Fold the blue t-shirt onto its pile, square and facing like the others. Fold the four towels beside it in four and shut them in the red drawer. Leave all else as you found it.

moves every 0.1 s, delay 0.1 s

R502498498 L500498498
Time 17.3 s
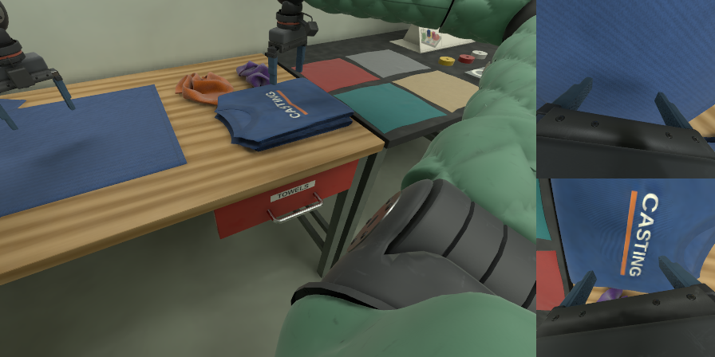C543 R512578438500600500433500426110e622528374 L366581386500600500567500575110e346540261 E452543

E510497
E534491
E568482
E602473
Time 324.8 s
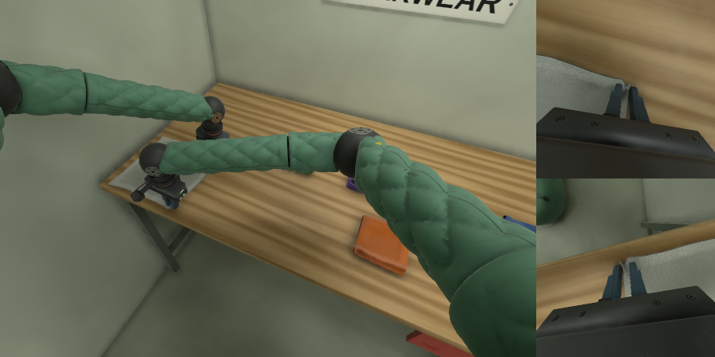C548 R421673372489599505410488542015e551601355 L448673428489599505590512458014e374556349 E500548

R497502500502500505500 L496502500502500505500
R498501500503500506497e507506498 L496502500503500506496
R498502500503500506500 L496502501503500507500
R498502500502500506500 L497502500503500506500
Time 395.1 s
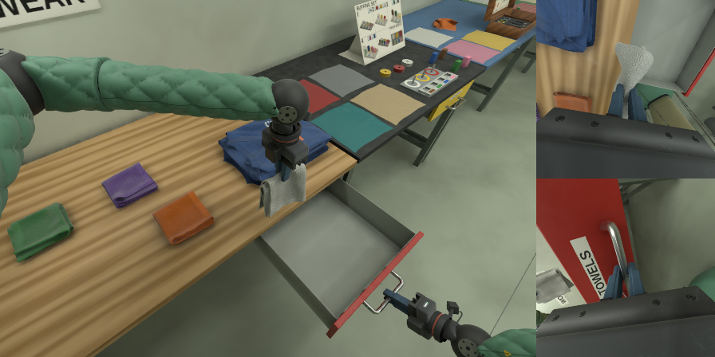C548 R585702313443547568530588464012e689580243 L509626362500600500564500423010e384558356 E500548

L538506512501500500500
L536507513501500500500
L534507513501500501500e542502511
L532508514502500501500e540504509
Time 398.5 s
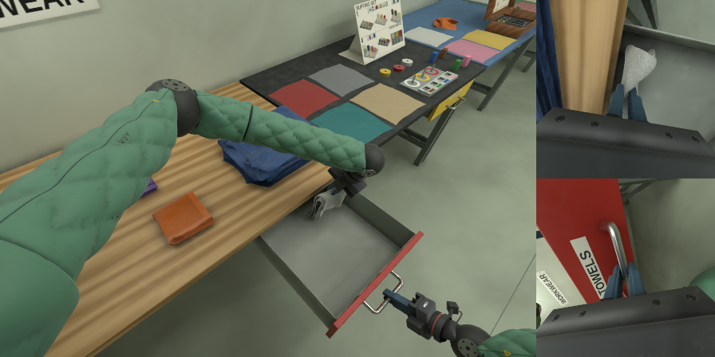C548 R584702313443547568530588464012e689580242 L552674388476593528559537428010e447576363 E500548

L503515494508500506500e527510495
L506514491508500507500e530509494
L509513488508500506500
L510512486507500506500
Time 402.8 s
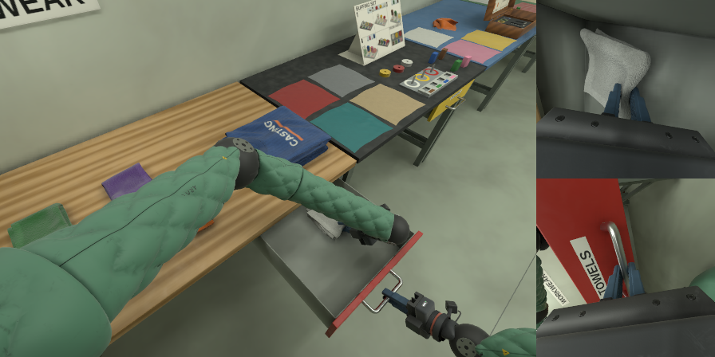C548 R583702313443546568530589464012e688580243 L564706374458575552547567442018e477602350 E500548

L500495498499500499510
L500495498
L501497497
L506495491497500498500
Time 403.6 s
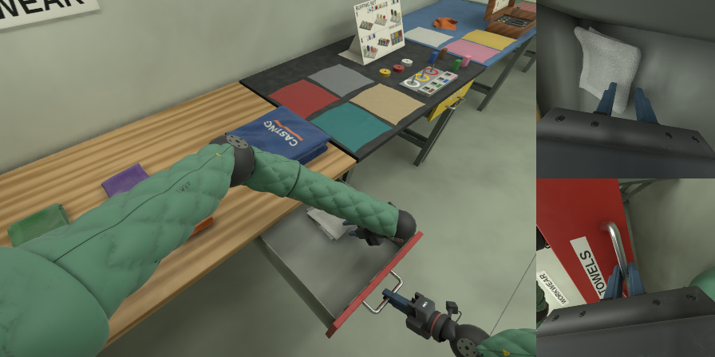C548 R583702313443547568530588464012e688580243 L568701368465583543553556436035e474601351 E500548

L500467495487499489503e472490511
L497465496488499490500
L495465496490500491500
L491464497491500492500
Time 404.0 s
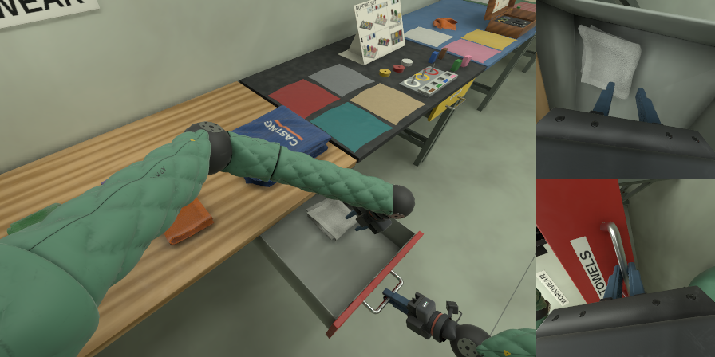C548 R584702313443547568530588464012e689580242 L568687366478594527560535428038e462596356 E500548

L488464497491500493504
L484464497492500494500e471490507
L482463497493500494500e470489506
L478460498493500495500e468487506
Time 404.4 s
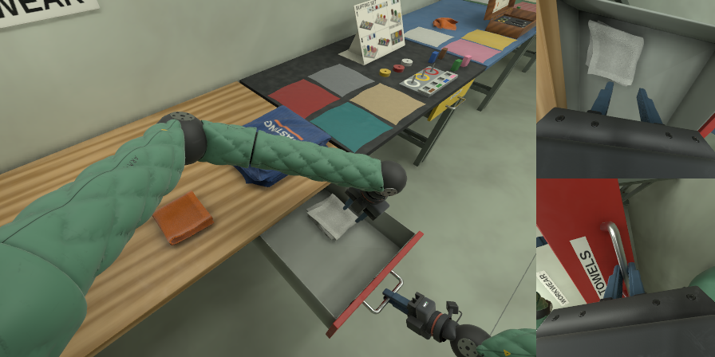C548 R584702313443547568530588464012e689580242 L563673365487598516562520425042e448592359 E500548

L477462499494500496503e470487505
L479468499496500497500
L485477499498500498500
L492487499
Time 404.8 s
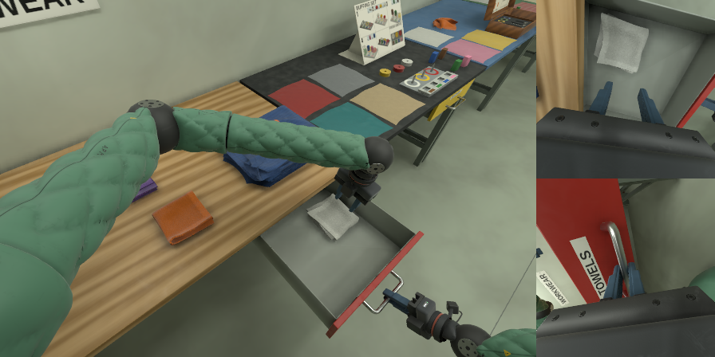C548 R584702313443547568530588464012e689580242 L555659365493599509563511423045e435587362 E500548

hold
hold
hold
hold
L488493498499500499500
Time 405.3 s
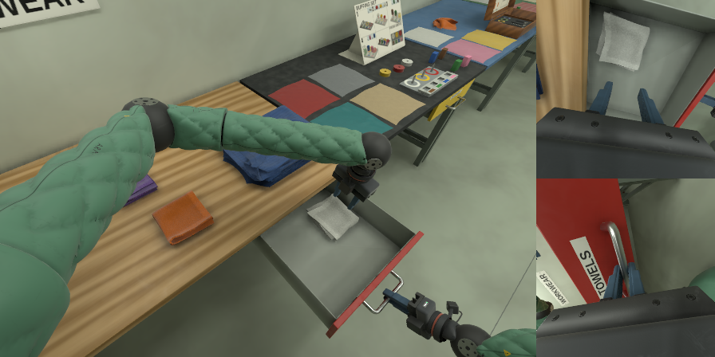C548 R584702313443547568530588464012e689580242 L554657365493599509563511423045e432585362 E500548

L477486496498500499500
L463479495498500498500
L457476494497500498500
L452476495497500498500e452491495
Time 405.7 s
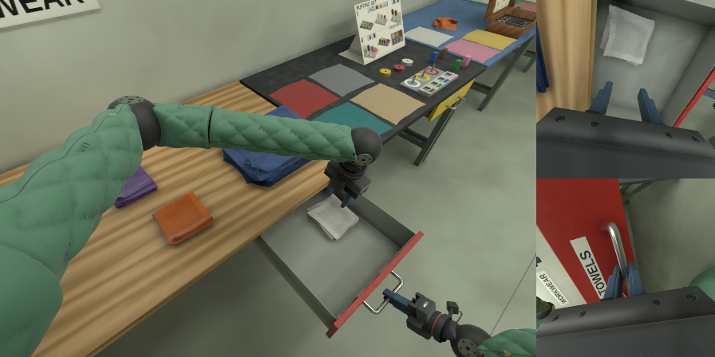C548 R584702313443547568530588464012e689580242 L546653364495600507563508423045e423584361 E500548

L451478495497500498500e451489493
L451482495497500498500e451490491
L451486496497500498500
L451492497497500498500
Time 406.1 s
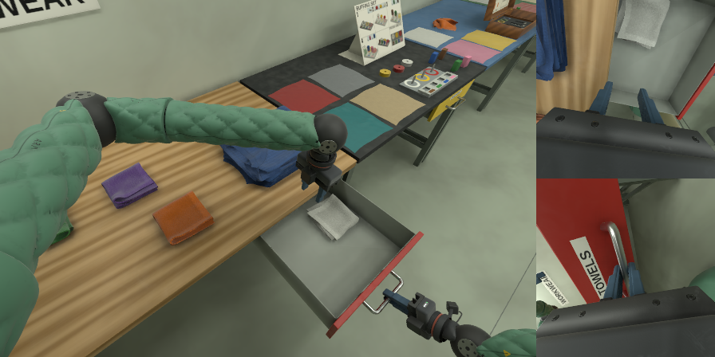C548 R584702313443547568530588464012e689580242 L526644362498600503563503423045e401580359 E500548

L449496498497499498500
L448499498497500498500
L448499498498500498500e452497477
L447498498498500498500e452494475
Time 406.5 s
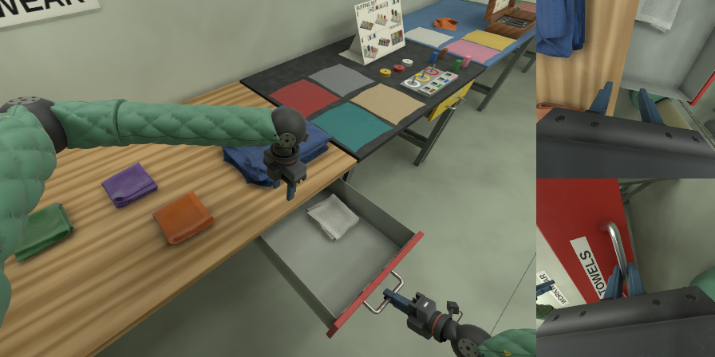C548 R585702313443547568530588464012e689580242 L506642361501600499564498423045e380579351 E500548

L447498499498500499500e452494473
L447499500497500499500e454496471
L447499501497500498500e456495469
L447499502498500498500e458493468
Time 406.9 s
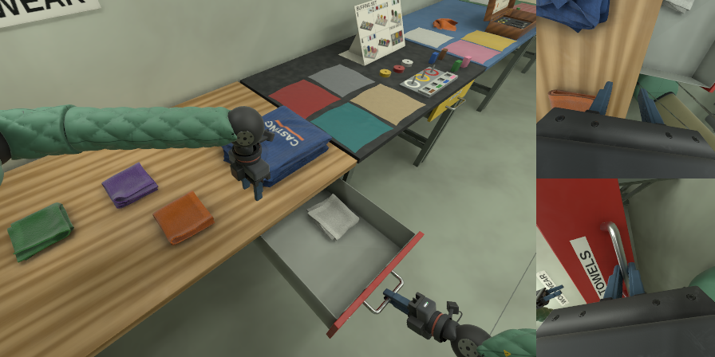C548 R585702313443547568530588464012e690580243 L485642361504600496563494423045e359576339 E500548

L447499502498500499500
L449499503498500499500
L450500505497500498500
L451502506497500498500
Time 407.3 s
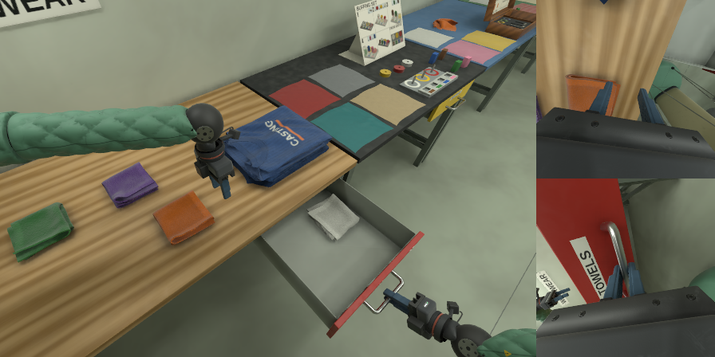C548 R585702313443547568530588464012e690580243 L464642363506600492563490423045e342573325 E500548

L452506507497500498500
L452513509497500498500e477497472
L454520510498500498500e481499475
L454525511498500498500e484502477
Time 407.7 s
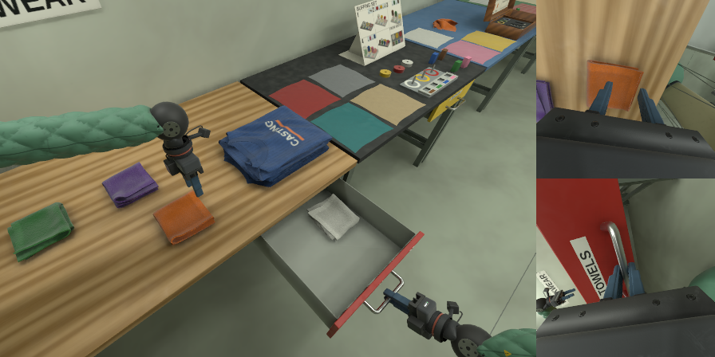C548 R585702313443547568530588464012e690580243 L444645366510599488563485424045e330572312 E500548

L457527511497500498500
L464523510498500498500
L475516507499500499500
L487507503
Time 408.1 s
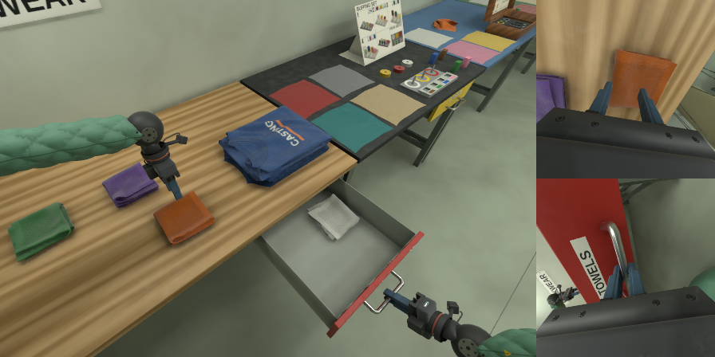C548 R586702313444547568530588464012e690580243 L427655371513598484562480424045e324573303 E500548

hold
L500500499500500500500
hold
L500500499
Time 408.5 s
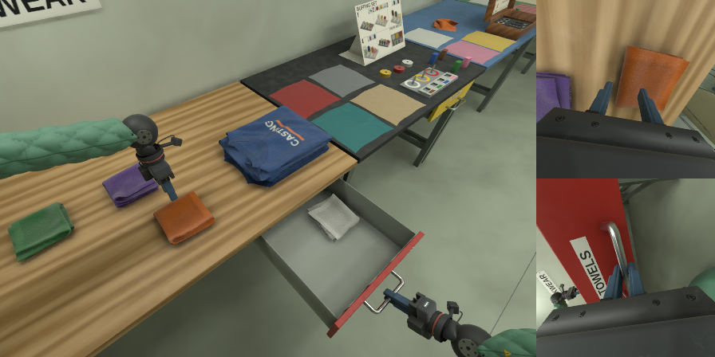C548 R585702313444547568530588464012e690580243 L424658372513598484562479424045e323574301 E500548

L501506498
L502514497500500500497
L503519496499500499500
L503518497
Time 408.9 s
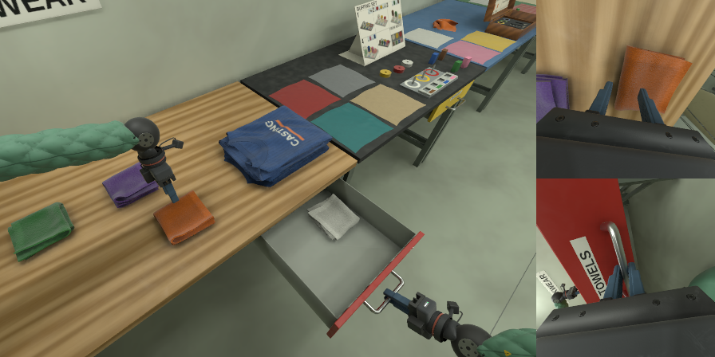C548 R585702313444547568530588464012e690580243 L425661372513598484562479424045e324575302 E500548

L502515497
L500510498
L499507499
L500507500e503500505
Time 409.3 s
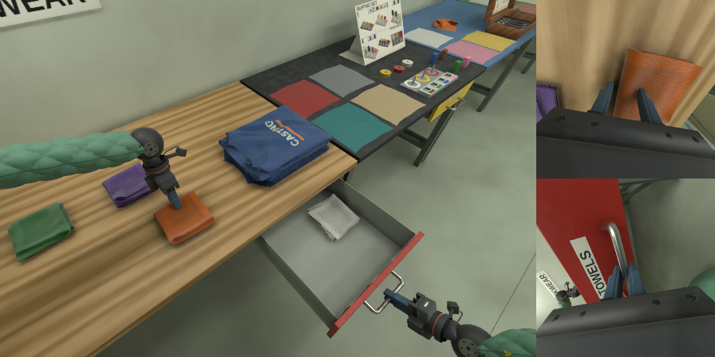C548 R585702313443547568530588464012e690580243 L426668371514598483562478425042e325578302 E500548

L500508499e505503506
L500507499500500500496e504505504
L500505498499500499500e503505503
L501503497498500498492
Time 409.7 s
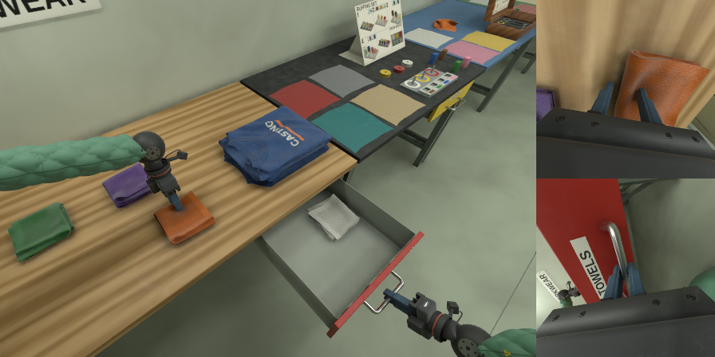C548 R585702313444547568530588464012e690580243 L425671371514598483562478425042e326579303 E500548

L501503497498500498500
L501503497497500498496
L502503496497500498500
L502503496497500497495
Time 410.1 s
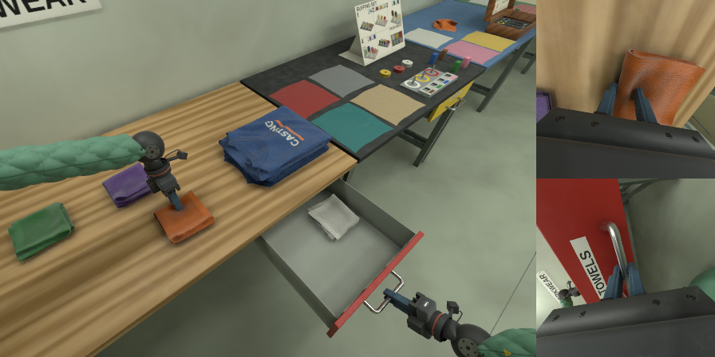C548 R585702314443547568530588464012e690580243 L426670371517596480561474426031e326579303 E500548

L503503495496500496500
L502503496496500496495
L502503495495500496500
L502503496494500495495
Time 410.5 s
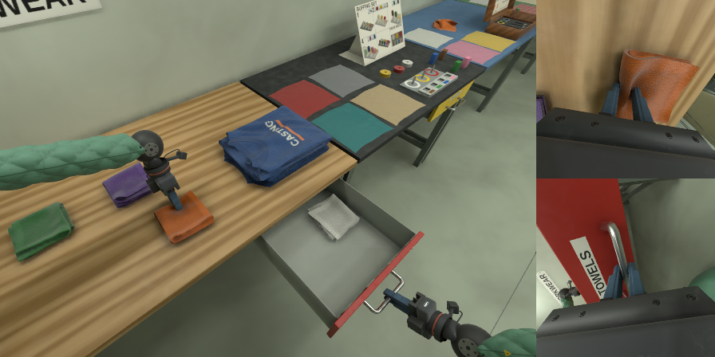C548 R585702313443547568530588464012e690580243 L427670370521594475560467427023e326580303 E500548

L503503495493500494500
L502503495493500494490
L502504495495500496490
L501503496498500498493
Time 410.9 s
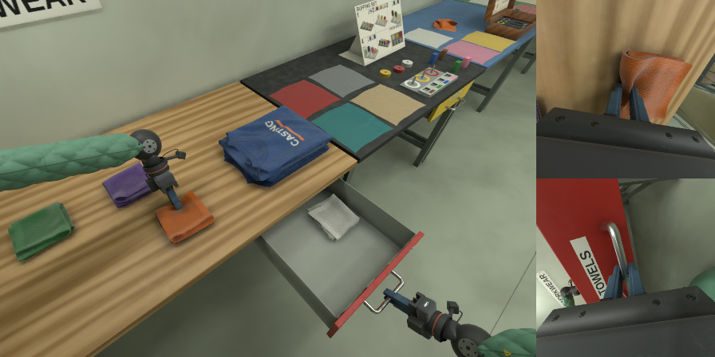C548 R586702313444547568530588464012e690580243 L427670369528590467557457430015e326581303 E500548

L501503497499500499493
L501503497500500500494
L501503497500500500494
L500503497500500500494
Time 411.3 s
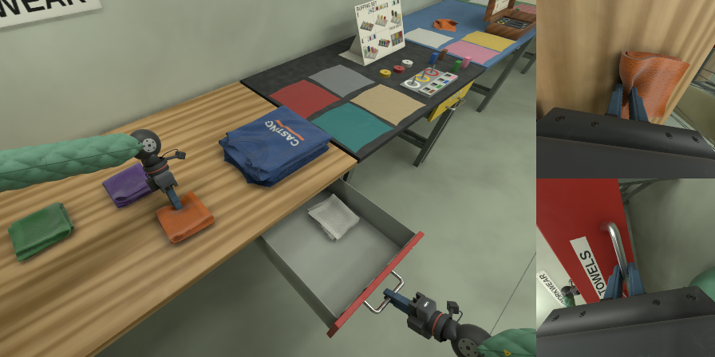C548 R585702313444547568530588464012e690580243 L427670369529589465556454431012e327582303 E500548

hold
hold
L501496496502500502500
L503489493505500504500
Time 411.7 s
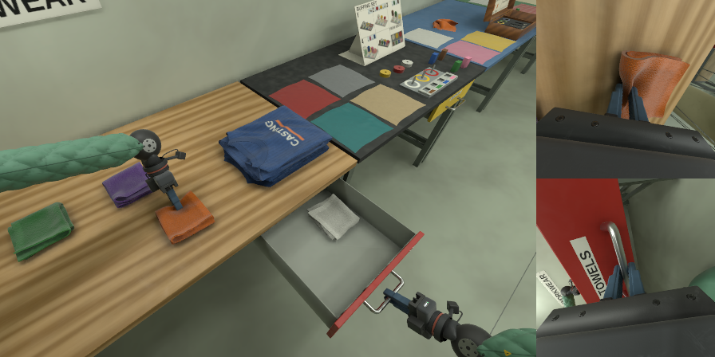C548 R585702313443547568530588464012e690580243 L427670369529589465556454431012e327582303 E500548

L506480491507500506500
L507473490509500507500e496486499
L508469490509500508500e497485501
L508468488509500508500e497485501
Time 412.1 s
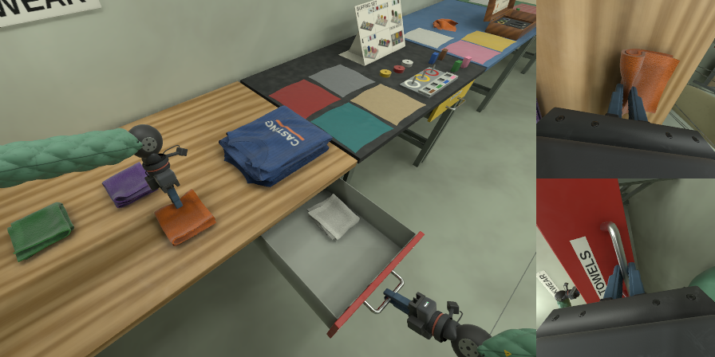C548 R586702313444547568530588464012e690580243 L430662365521594475560467427011e325578302 E500548

L509469488509500507500e499488502
L508469489508500507500e499488503
L509469489508501506500e501488505
L510469490507502505500
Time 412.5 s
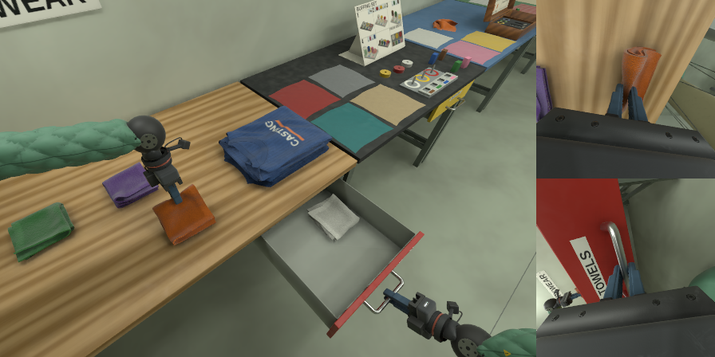C548 R585702313444547568530588464012e690580243 L434649361511599487563483424011e323572301 E500548

L513468491507506505500
L517467494506511505500
L520468496506515504500
L521471498505517503500
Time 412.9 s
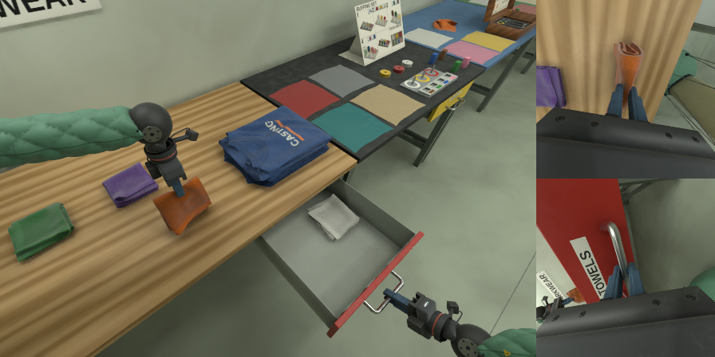C548 R585702313444547568530588464012e690580243 L440636358503600496554495416011e325568305 E500548

L521478498504518502500
L520484499502518501500
L519491498501517501500e514495520
L518495498501516500500
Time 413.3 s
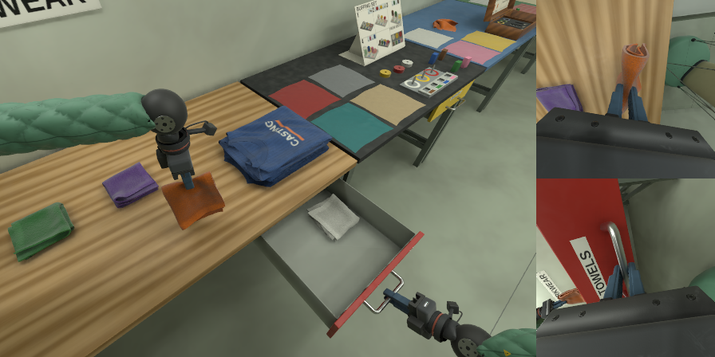C548 R585702313444547568530588464012e690580243 L448629358500600500532500405011e330565313 E500548

L518496497500516500500
L517497497500516500500
L517497498500515500500
L516498498500515499500
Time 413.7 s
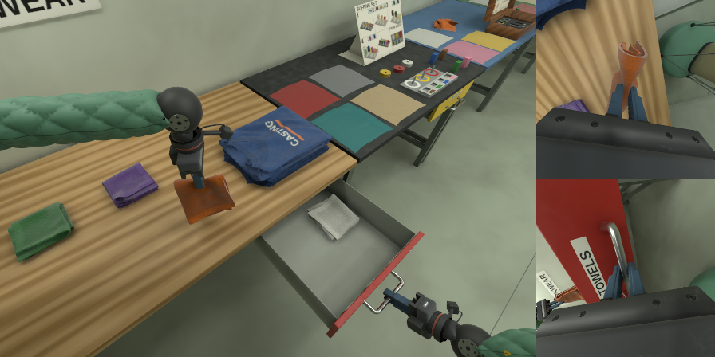C548 R585702313444547568530588464012e690580243 L456627357500600500510500400011e335564320 E500548

L517498499500516499500
L516497499500516500500
L517497499500516500500
L516497499500516500500
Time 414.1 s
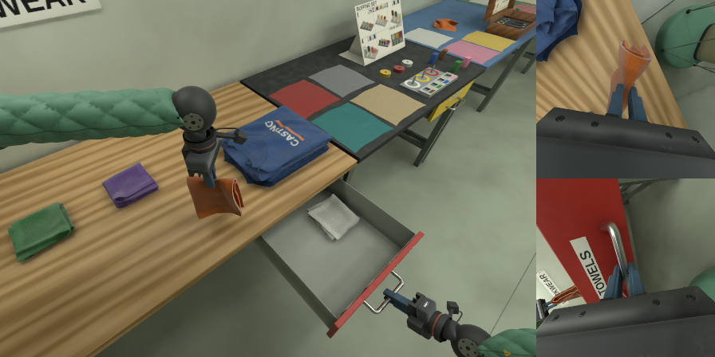C548 R585702313443547568530588464012e690580243 L463627357500600500487500401011e341564325 E500548

L517498499500516500500
L517498499501516500500e515498515
L517498499501516499500e515497514
L516498499500516500500
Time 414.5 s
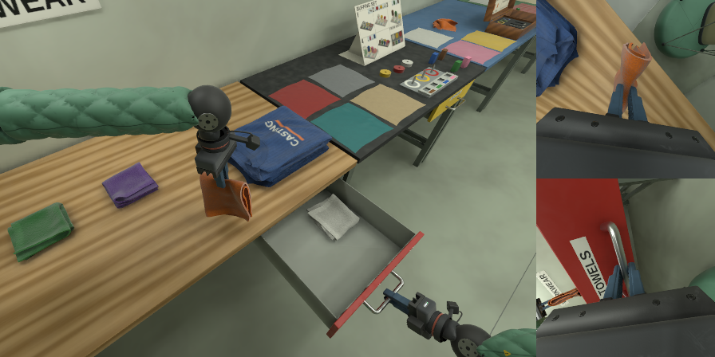C548 R585702313444547568530588464012e690580243 L470626357500600500465500406010e346564331 E500548

L515498498500516500500
L515498499500516500500
L515498499500516499500
L516499499500516500495
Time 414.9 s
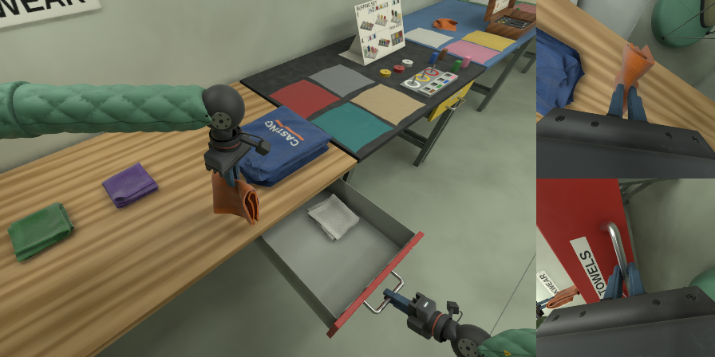C548 R585702313443547568530588464012e690580243 L477626357500600500444500417009e352563336 E500548

L515499499500516500500
L515498499500516500500
L515498499500516500500
L515498498501516500500
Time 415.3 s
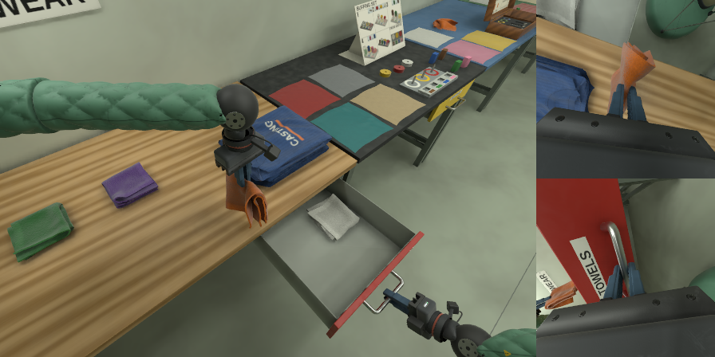C548 R585702313443547568530588464012e690580243 L484626357500600500427500431008e358563341 E500548

L515499498500516500500
L515499498500516499500e515498510
L515500498500517499500
L515500498501517500500
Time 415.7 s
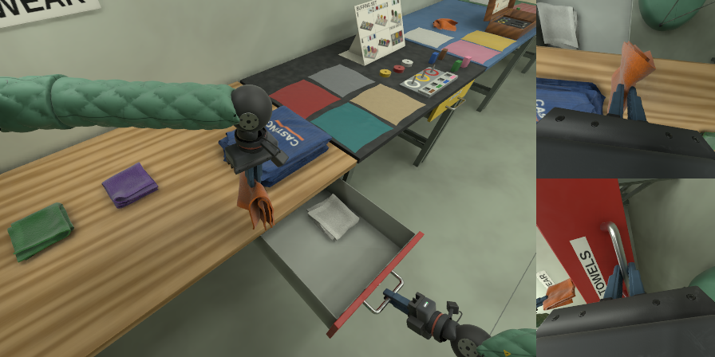C548 R585702313443547568530588464012e690580243 L490626356500600500414500450008e364563345 E500548

L515501498500516500500
L515500498500516500500
L515501498500516500500
L515501498501516500500
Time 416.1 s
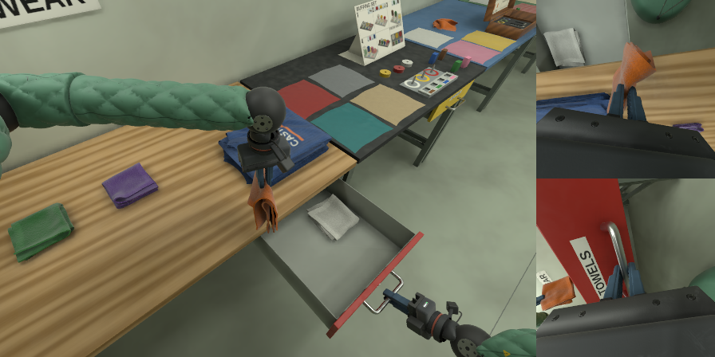C548 R585703313443547568530588464012e690580243 L497627356500600500404500471008e370563349 E500548

L515502498501517500500
L515502498501516500500
L515502498500516500500
L514502498500517500500
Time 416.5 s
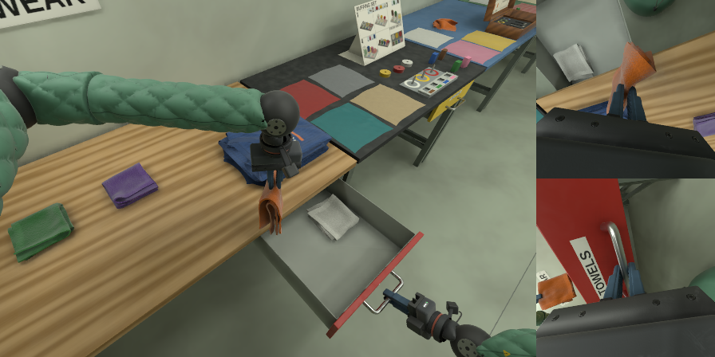C548 R585703313443547568530588464012e689580243 L503629356499600501400500493008e377563352 E500548

L513503498500517500500
L513503498501516500500
L512503499501516500500e516499507
L511504499501516501500e516499507
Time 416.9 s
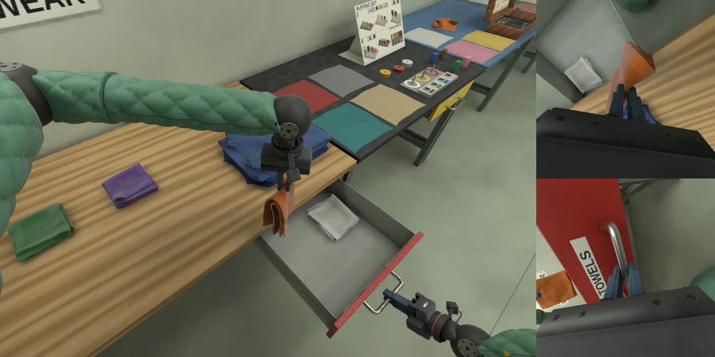C548 R585703313443547568530588464012e689580243 L509630355499600501401499516008e383564355 E500548

L510505499500516501500e517498507
L509504499500516501500e516500506
L509504500500516501500
L508505500501516500500
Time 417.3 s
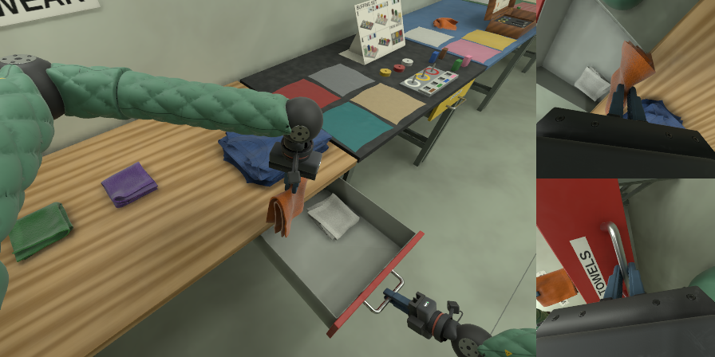C548 R585701313443547568530588464012e690579242 L513631355498600502407497538008e389561357 E500548

L507509500501517501500
L507512500501518502500
L507517500502520503500
L506523500503519503500
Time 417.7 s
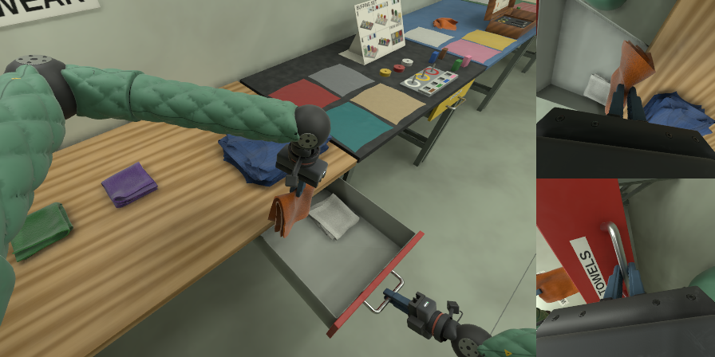C548 R585702313443547568530588464012e690580242 L517636356496600504420495559008e394562359 E500548

L505526500503517503500
L504528500503514504500
L502528500504509504500
L500528500505505504500
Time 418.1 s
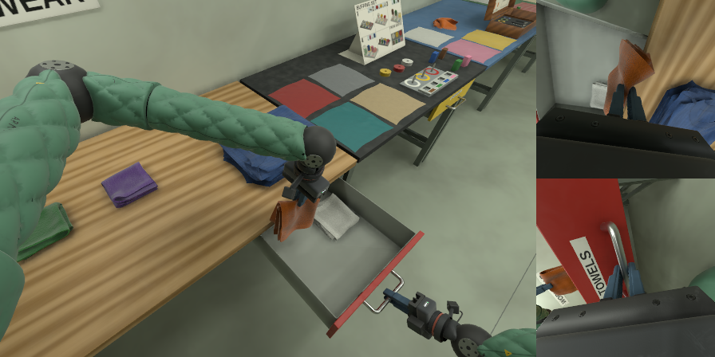C548 R584702313443547568530588464012e689580242 L519648356492599509435488575008e399565361 E500548

L497528502506502505500
L496530502507500506500
L495532504508500506500
L494532505508500506500e521511502
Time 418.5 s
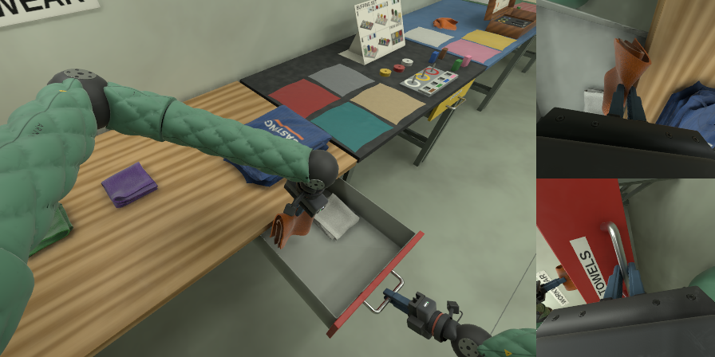C548 R584702313443547568530588464012e689580242 L518660357485597517438477575008e405570361 E500548

L495527505507500506500e520509502
L496518503506500504500e516505502
L497509501e509504501
Le504503500
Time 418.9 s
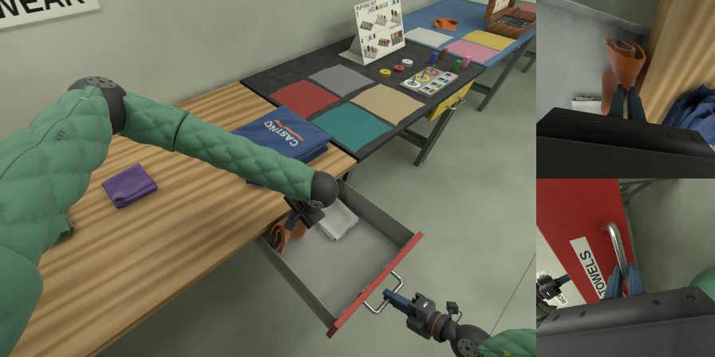C548 R584702313443547568530588464012e689580243 L516672359479594526440467573008e411574362 E500548

L499498499500500501500
hold
L499499499
hold
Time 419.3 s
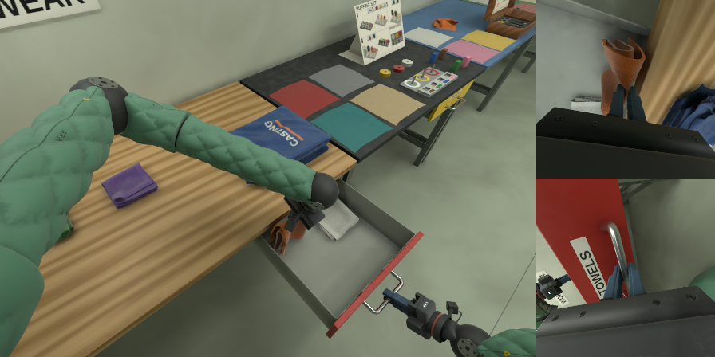C548 R584702313443547568530588464012e689580243 L517672359478594526440466573008e412574362 E500548

L499499499501500500500
hold
hold
hold
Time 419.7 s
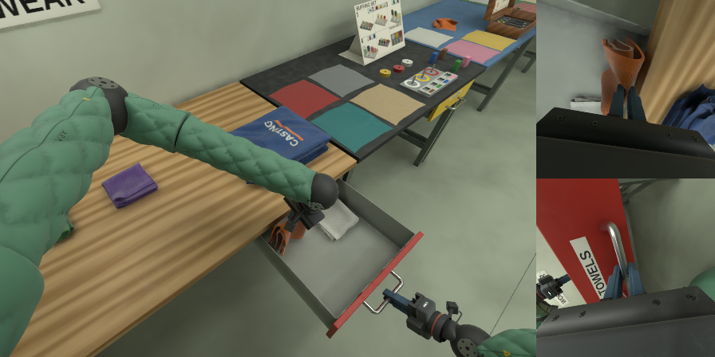C548 R584702313443547568530588464012e689580243 L516672359478594526440466573008e412574362 E500548

hold
hold
hold
hold
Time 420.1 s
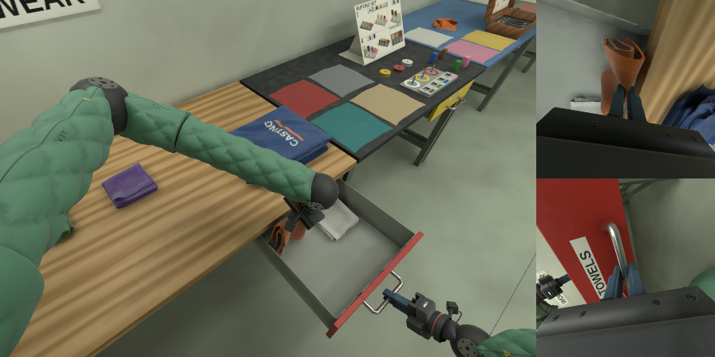C548 R584702313443547568530588464012e689580243 L516672359478594526440466573008e412574362 E500548

hold
hold
hold
hold
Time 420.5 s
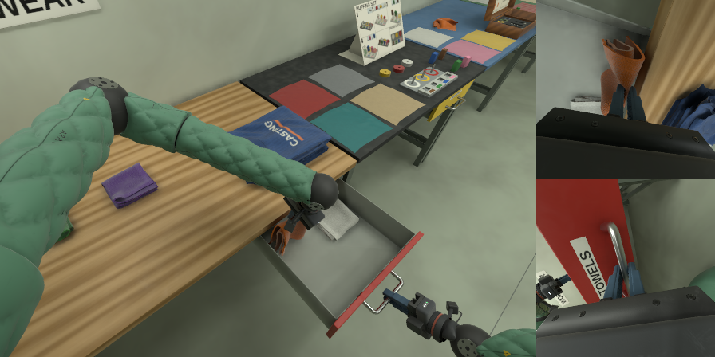C548 R584702313443547568530588464012e689580243 L516672359478594526440466573008e412574362 E500548

hold
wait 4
L498498500503500503500
L497498502506500505500
L498500502509500507500
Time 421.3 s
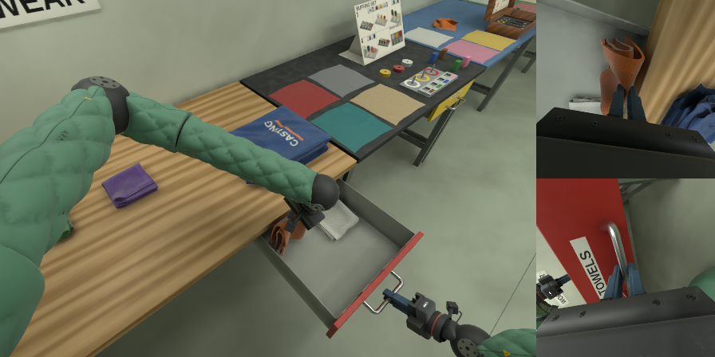C548 R584702313443547568530588464012e689580243 L516672359476593528441463572008e413574362 E500548

L498501502511500509500
L498501501511500509500
L499501500510500508500
L500504498509500508500
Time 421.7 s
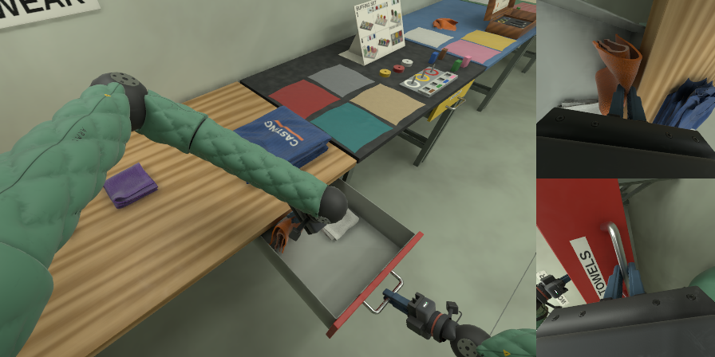C548 R584702313443547568530588464012e689580243 L515673361466585541446447565008e422573364 E500548

L502506495508500507500
L505509491508500506500
L509512487507500506500
L511513485505500504500
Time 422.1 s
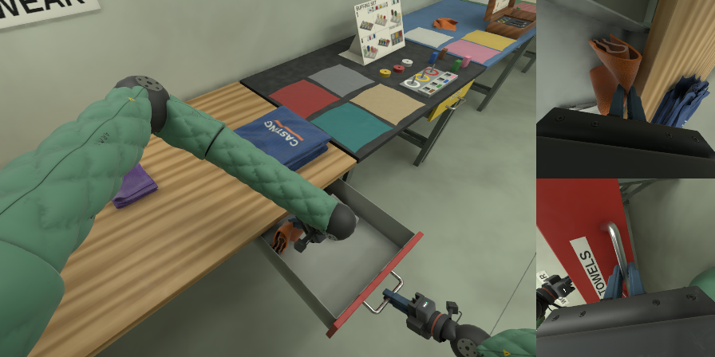C548 R584702313443547568530588464012e689580243 L517676358459576550451436559008e432575364 E500548

L512513485504500503500
L510512485
L511512484
L511510485501500500500
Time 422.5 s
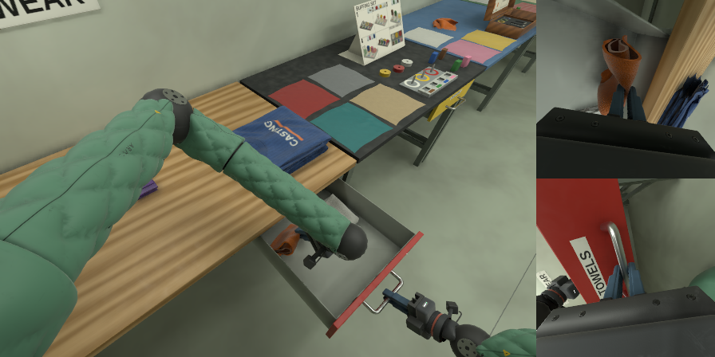C548 R584702313443547568530588464012e689580243 L522682352456573553454431556008e442581363 E500548

L512511485
L510511485
L510513485
L510513486499500500500
